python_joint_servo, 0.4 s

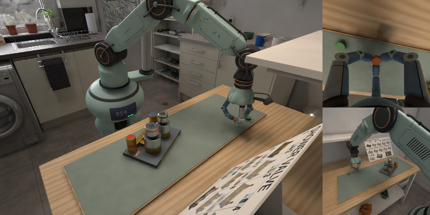R joints -32 43 74 -6 55 132, 505 329 44, 2 2 -100, -12 -99 -2, 19, tips 0 -17 132, 16 9 132, -16 8 132. Torso joints 261. Base. Camera 901 -203 469, -77 39 -51, 46 89 -2
arm.servo_j([-0.562, 0.748, 1.285, -0.096, 0.955, 2.302])
arm.gripper.move(0.019)
arm.move_thumb(0.000, -0.017, 0.132)
arm.move_index(0.016, 0.009, 0.132)
arm.move_middle(-0.016, 0.008, 0.132)
torso.move(0.261)
base.move(0.000, 0.000, 0.000)

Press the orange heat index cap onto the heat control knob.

arm.servo_j([-0.432, 0.571, 1.497, -0.070, 0.936, 2.160])
arm.gripper.move(0.004)
arm.move_thumb(0.000, -0.014, 0.129)
arm.move_index(0.009, 0.006, 0.128)
arm.move_middle(-0.009, 0.005, 0.128)
